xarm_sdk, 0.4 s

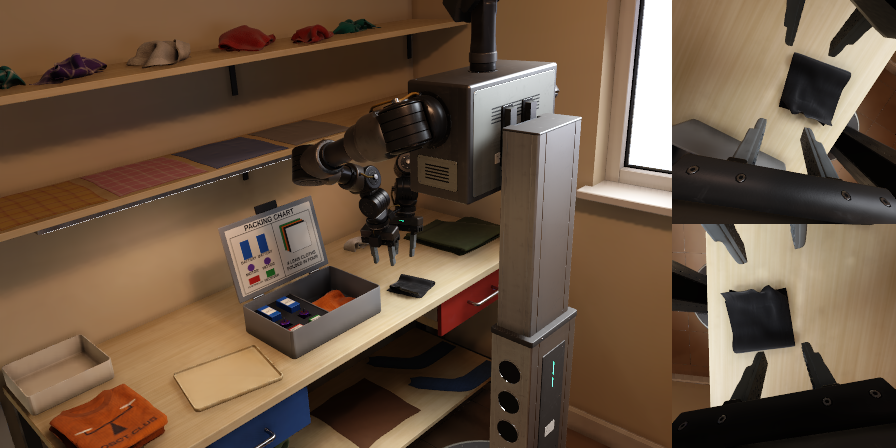R 449 -138 879, -10 21 -97, 95 31 -3, 46. L 424 -21 899, 3 -19 -98, -95 -31 3, 46. Base. Camera -863 1281 1746, 70 -61 -36, -67 -74 -7
right.set_servo_cartesian([449.1, -138.2, 879.3, -178.4, -13.0, 107.8])
right.set_gripper_position(359)
left.set_servo_cartesian([423.7, -20.9, 899.0, 178.5, -10.8, -71.7])
left.set_gripper_position(359)
base.move(0.0, 0.0, 0.0)

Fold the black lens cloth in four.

right.set_servo_cartesian([437.6, -171.4, 879.9, -178.4, -12.9, 103.7])
left.set_servo_cartesian([420.6, -51.7, 898.7, 178.4, -10.8, -75.8])
base.move(0.0, 0.0, 3.7)
